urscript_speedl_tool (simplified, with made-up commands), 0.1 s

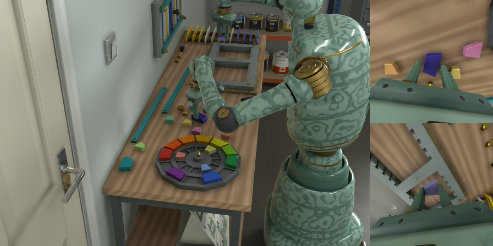R 189 821 2153, 0 100 1, -84 0 55, 32. L 59 939 1587, 0 100 0, -68 0 -73, 47. Base. Camera 973, 0 53 85, 100 1 0

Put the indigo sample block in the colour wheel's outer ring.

right: speedl(in_tool([0.000, 0.000, 0.000, 0.00, 0.00, 0.00]), a=5)
right: rq_move(212)
left: speedl(in_tool([0.003, 0.000, 0.040, 0.00, 0.00, 0.00]), a=5)
left: rq_move(146)
set_base([0.000, 0.000, 0.00])
